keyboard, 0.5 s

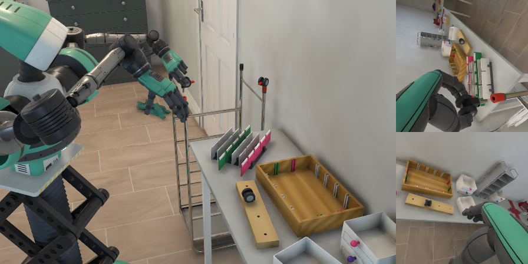R -111 532 1071, 0 100 0, 96 0 -28, 96, tips 15 -12 123, 21 106 124, 4 106 125, -13 107 122, -28 104 102. L -83 663 1641, 59 80 14, -23 -1 97, 30, tips 14 -22 124, 24 -67 126, 6 -67 125, -10 -43 56, -22 -41 51. Base. Camera 927, -2 49 87, 100 3 0

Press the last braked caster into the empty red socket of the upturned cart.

L> d2 f9 k1 x15
